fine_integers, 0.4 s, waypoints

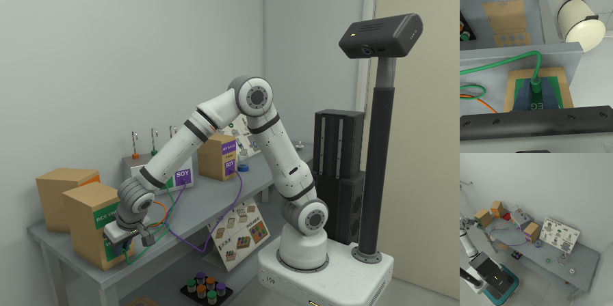R 498 -321 871, 5 -49 -87, 99 11 0, 15. Base. Camera 823 435 1370, -69 -67 -29, -69 73 -4
49759,-32110,87119,18124,20267,-4801,1490,0,0,0

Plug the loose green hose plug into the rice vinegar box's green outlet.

49797,-32713,87077,18039,20194,-4860,0,-11,-1,-1
